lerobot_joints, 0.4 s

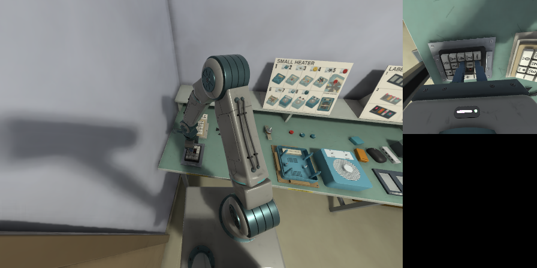R joints -19 40 14 120 -24 23 -31, 429 214 49, 0 -1 -100, 99 -14 0, 23. Torso joints 563. Base. Camera -2 151 766, 60 1 -80, 1 -100 0
{"j1.pos": -18.9, "j2.pos": 39.6, "j3.pos": 13.6, "j4.pos": 120.4, "j5.pos": -23.7, "j6.pos": 22.6, "j7.pos": -30.7, "grip.pos": 21, "t1.pos": 563.4, "forward.pos": 0.0, "left.pos": 0.0, "turn_left.pos": 0.0}

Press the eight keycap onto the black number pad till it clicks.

{"j1.pos": -18.6, "j2.pos": 39.1, "j3.pos": 13.9, "j4.pos": 120.5, "j5.pos": -23.5, "j6.pos": 23.1, "j7.pos": -31.0, "grip.pos": 0, "t1.pos": 563.4, "forward.pos": 0.1, "left.pos": 0.0, "turn_left.pos": 0.0}
